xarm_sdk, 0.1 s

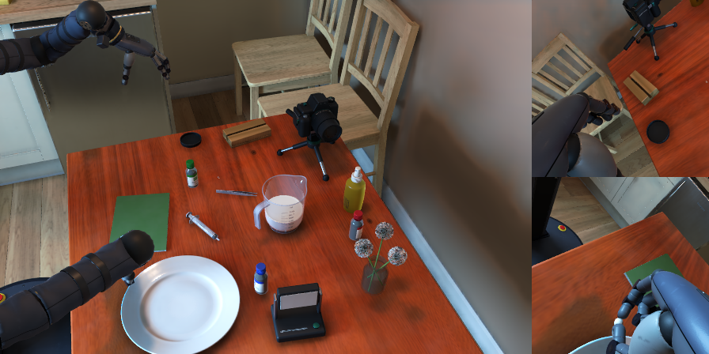R 416 -259 796, 0 0 -100, -34 94 0, 1, tips 18 35 106, 19 57 108, 6 44 69, -10 41 62, -22 39 56. L 555 255 1002, 0 0 -100, -100 0 0, 96, tips 15 12 123, 21 -106 124, 4 -106 125, -12 -107 122, -28 -104 102. Base. Camera 540 -1052 1782, 20 71 -68, 96 -27 -1
right.set_servo_cartesian([416.4, -259.5, 795.5, 179.9, -0.1, -160.1])
right.set_gripper_position(8)
right.move_thumb(18.0, 34.5, 106.2)
right.move_index(18.5, 57.3, 107.8)
right.move_middle(6.2, 43.5, 69.3)
right.move_ring(-10.4, 41.0, 61.5)
right.move_little(-21.8, 39.5, 56.1)
left.set_servo_cartesian([554.6, 255.3, 1001.7, 180.0, 0.0, -90.0])
left.set_gripper_position(850)
left.move_thumb(15.1, 12.0, 123.1)
left.move_index(21.1, -105.7, 124.2)
left.move_middle(4.0, -106.2, 125.3)
left.move_ring(-12.5, -106.9, 121.5)
left.move_little(-28.1, -104.4, 102.2)
base.move(0.0, 0.0, 0.0)

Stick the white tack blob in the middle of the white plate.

right.set_servo_cartesian([457.1, -290.9, 798.3, 180.1, -0.1, -160.1])
right.set_gripper_position(0)
right.move_thumb(18.1, 36.0, 105.6)
right.move_index(19.3, 54.8, 107.1)
right.move_ring(-10.5, 41.2, 61.3)
right.move_little(-21.5, 39.3, 56.6)
left.set_servo_cartesian([554.8, 255.4, 1001.4, 180.0, 0.0, -90.0])
